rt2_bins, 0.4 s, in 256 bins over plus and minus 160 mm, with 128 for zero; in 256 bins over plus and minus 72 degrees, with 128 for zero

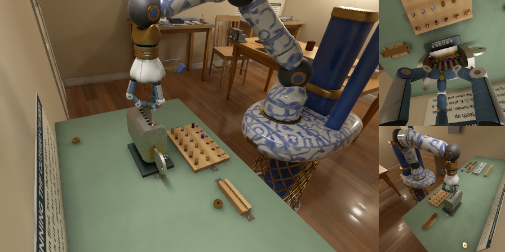R 578 -78 190, -1 0 -100, 71 70 0, 6, tips 0 -11 131, 10 6 131, -10 5 132. Base. Camera 767 443 514, -44 -69 -58, -87 49 7

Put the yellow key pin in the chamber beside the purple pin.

0 137 128 120 128 128 128 255 128 128 128 128 128 128 128 128 128 128 128 128
